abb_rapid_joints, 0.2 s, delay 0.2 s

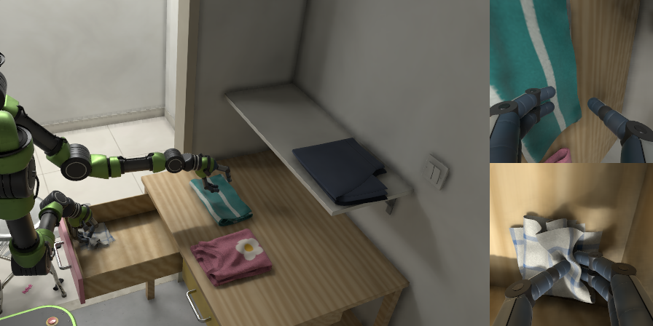R joints -69 6 78 132 64 75, 331 178 635, 16 2 -99, -98 -14 -16, 3, tips 0 -9 143, 12 11 145, -12 10 145. L joints -11 34 58 9 -12 169, 845 69 839, 62 -12 -77, 75 -20 63, 44, tips 0 31 145, 12 -30 147, -12 -30 147. Torso joints 547. Base. Camera 53 -1356 2104, 43 69 -58, 88 -46 10
T_ROB_R: MoveAbsJ [-69.4,5.5,78.2,132.4,64.3,75.3], vmax, fine, tool0;
T_ROB_R: g_MoveTo 3.0;
T_ROB_R: Set_thumb [0.0,-9.5,142.9];
T_ROB_R: Set_index [11.5,11.4,145.0];
T_ROB_R: Set_middle [-11.5,9.9,145.4];
T_ROB_L: MoveAbsJ [-11.0,33.6,57.9,8.9,-12.4,168.9], vmax, fine, tool0;
T_ROB_L: g_MoveTo 43.9;
T_ROB_L: Set_thumb [0.0,31.0,145.3];
T_ROB_L: Set_index [11.5,-29.7,146.5];
T_ROB_L: Set_middle [-11.5,-30.3,146.6];
Set_torso [547.0];
Set_base [0.0,0.0,0.0];

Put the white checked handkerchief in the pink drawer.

T_ROB_R: MoveAbsJ [-69.0,5.9,78.0,132.6,64.2,74.9], vmax, fine, tool0;
T_ROB_R: g_MoveTo 25.1;
T_ROB_R: Set_thumb [0.0,-21.3,145.3];
T_ROB_R: Set_index [11.5,20.6,146.3];
T_ROB_R: Set_middle [-11.5,21.4,146.2];
T_ROB_L: g_MoveTo 44.1;
T_ROB_L: Set_thumb [0.0,31.3,145.2];
T_ROB_L: Set_index [11.5,-29.3,146.6];
T_ROB_L: Set_middle [-11.5,-30.2,146.6];
Set_base [-0.1,0.0,0.0];
